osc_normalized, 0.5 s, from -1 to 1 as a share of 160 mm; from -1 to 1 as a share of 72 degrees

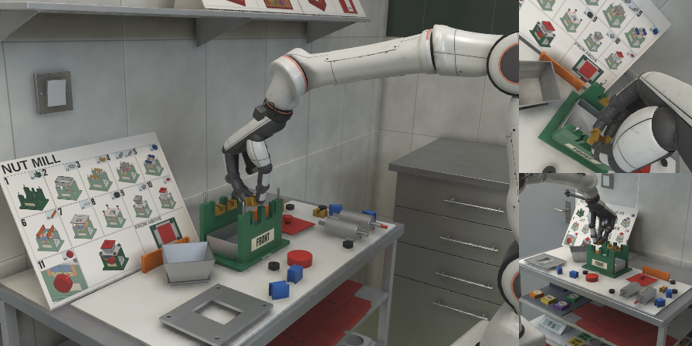R 623 138 165, -11 -11 -99, 98 18 -13, 14, tips 21 49 176, 34 83 178, 9 84 177, -15 61 80, -31 59 72. Base. Camera -190 907 530, 69 -67 -27, -69 -72 2

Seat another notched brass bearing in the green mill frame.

[0.000, -0.011, -0.052, -0.002, -0.010, -0.010, 0.99, 0.000, 0.000, 0.000, 0.000, 0.000, 0.000, 0.000, 0.000, 0.000, 0.000, 0.000, 0.000, 0.000, 0.000, 0.000, 0.000, 0.000, 0.000]
